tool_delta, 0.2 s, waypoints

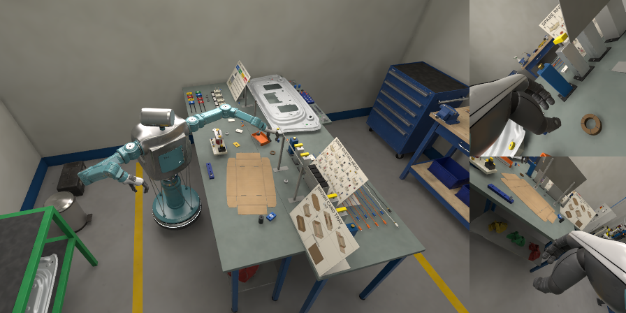R -560 1219 991, 0 100 0, 100 0 1, 40, tips 15 19 124, 24 74 125, 7 74 125. L 313 1349 1621, 24 97 1, -97 24 -3, 28, tips 15 -25 125, 24 -68 126, 6 -68 125. Base. Camera 1466, 0 69 73, 100 0 0

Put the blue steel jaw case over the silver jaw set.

R500500500500500500501t500501500i500500500m500500500 L460474522501495485499t500500500i500500500m500500500 B500500500
